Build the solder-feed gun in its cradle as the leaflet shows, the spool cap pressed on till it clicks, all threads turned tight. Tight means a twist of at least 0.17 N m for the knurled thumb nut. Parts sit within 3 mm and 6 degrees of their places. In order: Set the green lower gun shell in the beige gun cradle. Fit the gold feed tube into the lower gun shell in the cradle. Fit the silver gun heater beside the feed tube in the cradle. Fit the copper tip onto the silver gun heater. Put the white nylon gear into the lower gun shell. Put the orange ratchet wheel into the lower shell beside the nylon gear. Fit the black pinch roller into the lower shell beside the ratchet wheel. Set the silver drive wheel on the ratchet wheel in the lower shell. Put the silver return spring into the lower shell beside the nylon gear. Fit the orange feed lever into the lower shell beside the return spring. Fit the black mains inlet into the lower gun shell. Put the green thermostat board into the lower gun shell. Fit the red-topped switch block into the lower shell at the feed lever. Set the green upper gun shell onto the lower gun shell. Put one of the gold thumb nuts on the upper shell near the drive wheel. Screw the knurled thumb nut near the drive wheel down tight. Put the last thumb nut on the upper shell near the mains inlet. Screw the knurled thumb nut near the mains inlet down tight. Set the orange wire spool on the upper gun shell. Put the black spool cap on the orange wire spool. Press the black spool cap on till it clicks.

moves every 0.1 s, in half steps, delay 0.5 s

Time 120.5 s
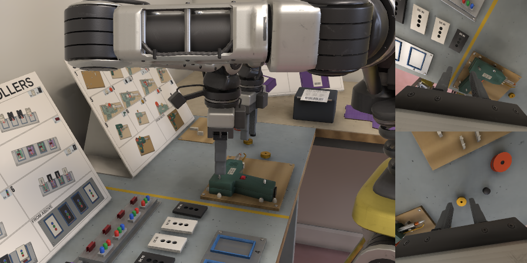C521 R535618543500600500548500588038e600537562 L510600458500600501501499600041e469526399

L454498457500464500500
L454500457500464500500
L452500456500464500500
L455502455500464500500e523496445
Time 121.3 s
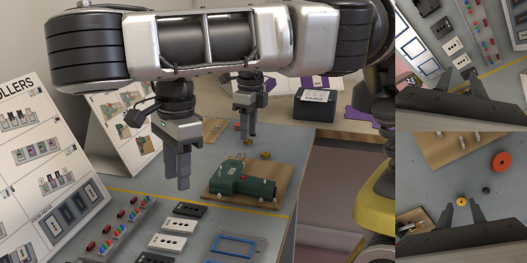C521 R535618543500600500548500587038e600537562 L489599438500600500447500585041e475525368

L485508484500466500500
L493506492499480502500
hold
L500500500500500500500
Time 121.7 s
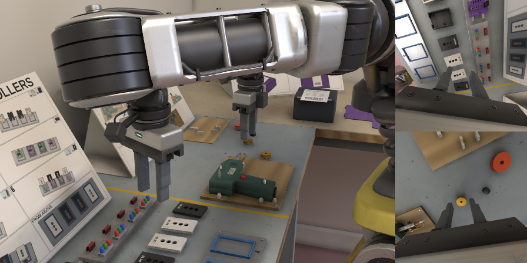C521 R535618543500600500548500587038e600537562 L480600429500600500425500566041e480525359

hold
R500502500
R499512502
R499520502498500499500
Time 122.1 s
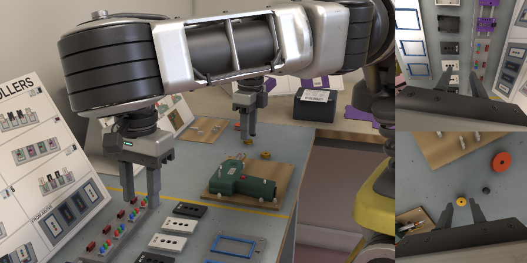C521 R535618543500600500548500587038e600537562 L477601426500600500413500550041e481526357

R500522500
R500518500
R500512500
hold
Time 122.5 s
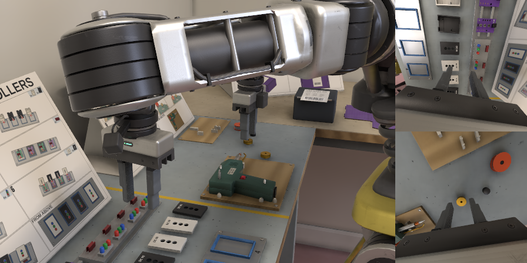C521 R535618543500600500549500587038e600538562 L477601426500600500413500550041e481526357

hold
R500500500500500500475
hold
hold
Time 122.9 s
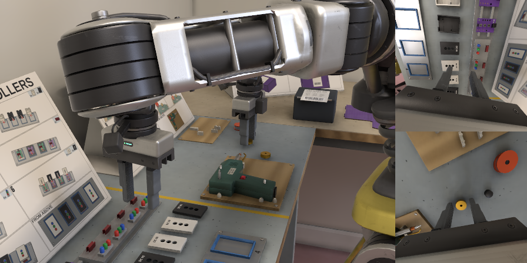C521 R535622544500600499549501587038e599539561 L477601426500600500413500550041e481526357

hold
hold
hold
R499474497500496500500
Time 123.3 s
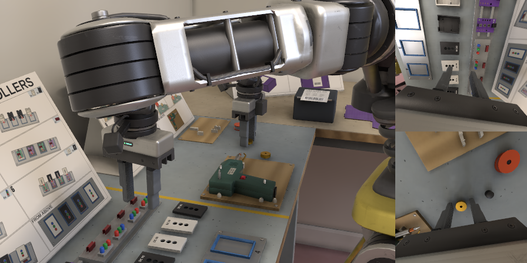C521 R535623543500600499548501587023e599539561 L477601426500600500413500550041e481526357

R495448487500492500500
R483442457500482500500
R471450425500472500500
R466462407501468498500
R464470402500468500500
R463478399500466500500
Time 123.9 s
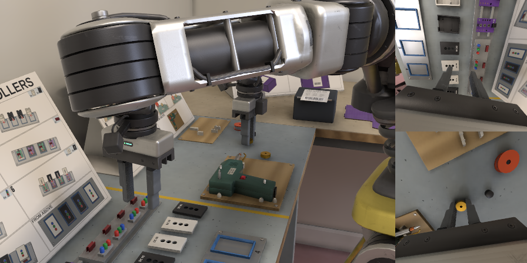C521 R535619543500600499547501588022e600537562 L477601426500600500413500550041e481526357

R462482401500466500500
R461486398500468500500
R461490398500468500500e416498457
R462496401499468502500
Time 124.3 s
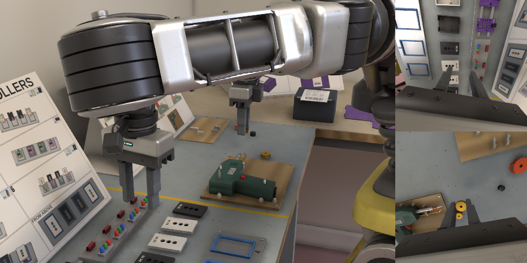C521 R529609526501600500527500596022e587536560 L477601426500600500413500550041e481526357

R465502409499470502500
R477516436497478501500
R489530471498488499500
R497524492500494500500
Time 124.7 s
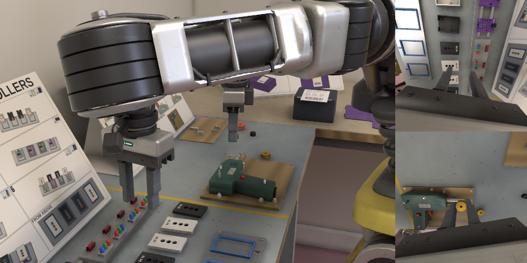C521 R520605504501600500502500600022e569536551 L477601426500600500413500550041e481526357

hold
R501500498 L500500500
hold
hold
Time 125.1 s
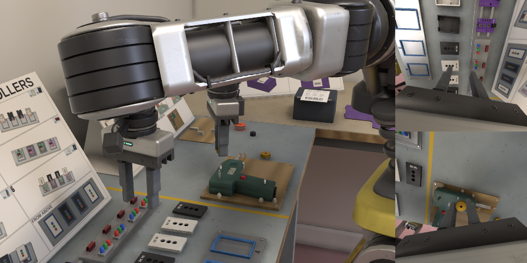C521 R514607487500600500483500598022e558539542 L477601426500600500413500550041e481526357

hold
R499500502500502500500
R501504503
R502510501
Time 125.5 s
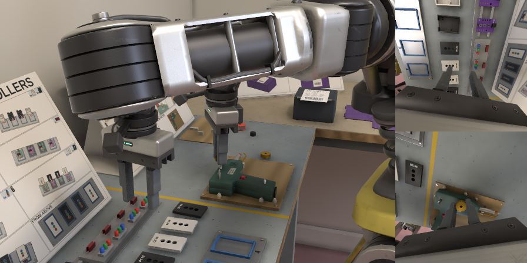C521 R514609486500600500481500598022e557539542 L477601426500600500413500550041e481526357

R501514498
R498514499
R500510500
hold
R500502500
hold
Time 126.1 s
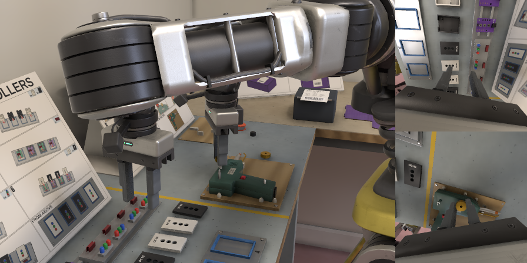C521 R514611487500600500482500598022e558540542 L477601426500600500413500550041e481526357

hold
R500502500500546500500
R500502500500592500500
R500502500500606500500
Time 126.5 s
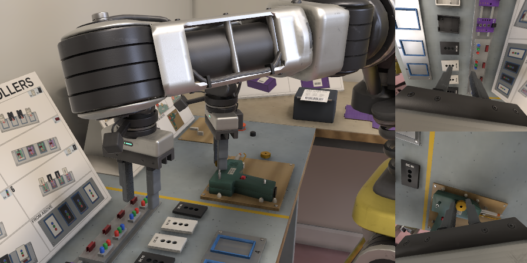C521 R514612487500600500482500598022e558541541 L477601426500600500413500550041e481526357

R500502500500606500500
R500502500500608500500
R500502500500608500500
R500500500500606500500
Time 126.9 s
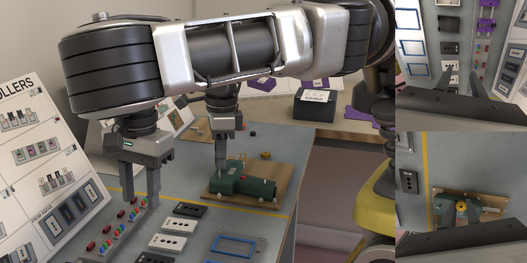C521 R514612487500600500515500599022e558543541 L477601426500600500413500550041e481526357

R500500500500606500500
R500502500500608500500
R501502498500608500500
R501500498500606500500
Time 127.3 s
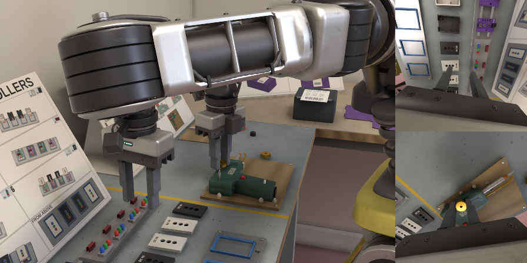C521 R514612487500600500582500557022e560547541 L477601426500600500413500550041e481526357

R500500500498606499500
R498502499498608499500
R498502499500608500500
R498500499500606500500
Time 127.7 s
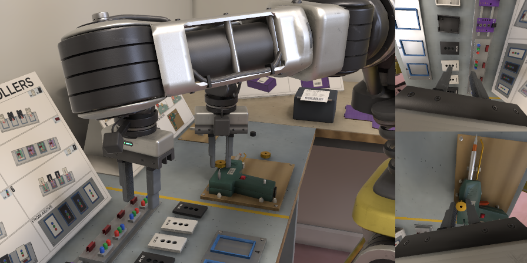C521 R514613487500600500598500479022e561551541 L477601426500600500413500550041e481526357

R498500499500606500500
R498500499500606500500
R500502500500608500500
R500500500500608500500
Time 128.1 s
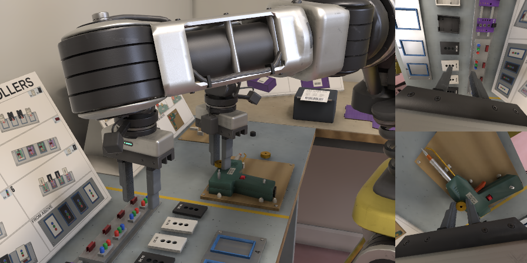C521 R514613487500600500552500414022e563556539 L477601426500600500413500550041e481526357

R499500502500606500500
R497502501500606500500e513534482
R498502499500606500500
R500502500502608501500e506514492
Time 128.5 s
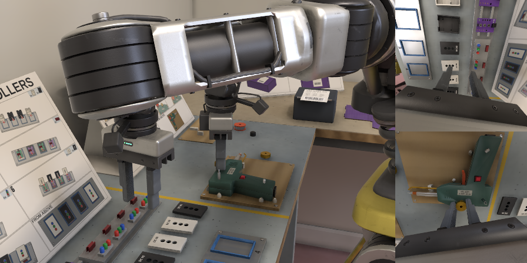C521 R514613486501600500473500404022e565562537 L477601426500600500413500550041e481526357

R499500502500608500500
R499500502500606500500
R500500500500598500500
R500500500500562500500
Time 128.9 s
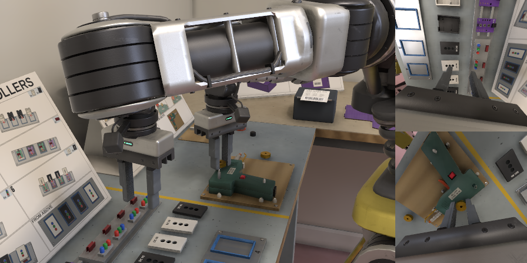C521 R514613486501600500412500453022e567569534 L477601426500600500413500550041e481526357

hold
hold
R500500500500500500500
hold
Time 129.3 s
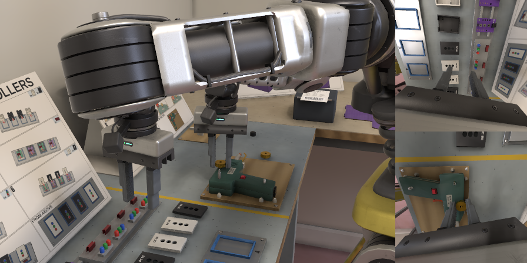C521 R514613487500600500405500530022e569573531 L477601426500600500413500550041e481526357

R500500500500500500510
R500500500500500500507
R500500500500492500500
R500500500500454500500
R500500500500414500500
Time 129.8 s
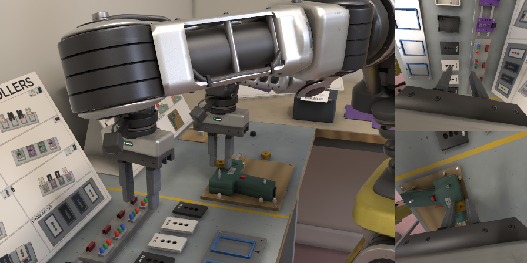C521 R514613487500600500408500539022e569574530 L477601426500600500413500550041e481526357

R500500500500396500500
R500500500500394500500
R500500500500394500500
R500500500500394500500
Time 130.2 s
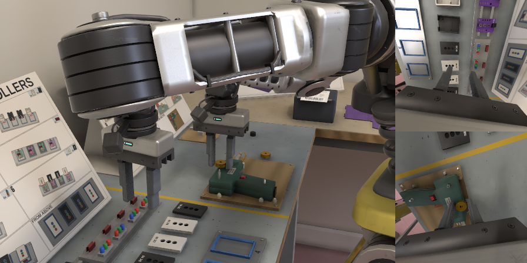C521 R514613486500600500403500525029e569572531 L477601426500600500413500550041e481526357

R500500500500392500500
R500500500500392500500
R500500500500394500500
R500500500500394500500
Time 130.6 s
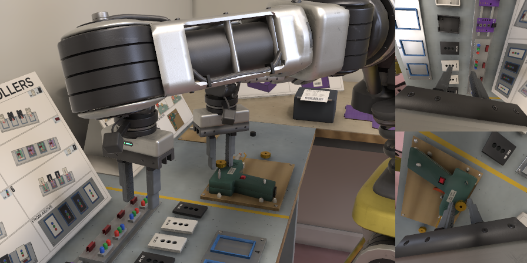C521 R514613486500600500415500448029e566566536 L477601426500600500413500550041e481526357

R500500500500392500500
R500500500500392500500
R500500500498394499500
R500500500498394499500
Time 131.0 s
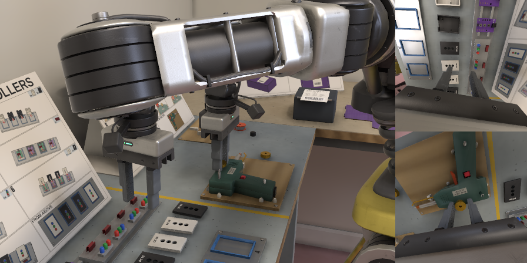C521 R514613486500600500480500402029e564559538 L477601426500600500413500550041e481526357

R500500500500394500500
R500500500499392502500
R500500500499392502500
R500500500500394500500
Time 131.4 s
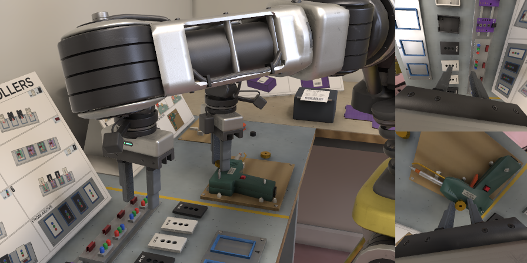C521 R514613486500600500558500418029e562553540 L477601426500600500413500550041e481526357

R500498500500394500500
R500500500500392500500
R500500500500392500500
R500500500500394500500
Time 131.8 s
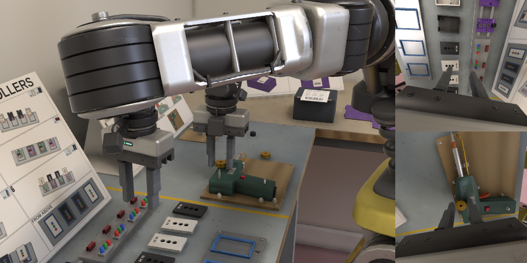C521 R514613487500600500599500486029e560548541 L477601426500600500413500550041e481526357

R500500500500394500500
R500500500500392500500
R500500500500392500500
R500500500500400500500
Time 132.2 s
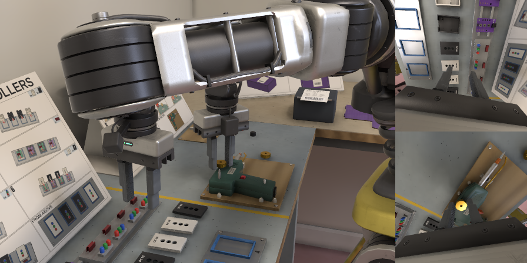C521 R514613487500600500578500563029e559544542 L477601426500600500413500550041e481526357

R500500500500438500500
hold
R500500500
R500500500500500500500
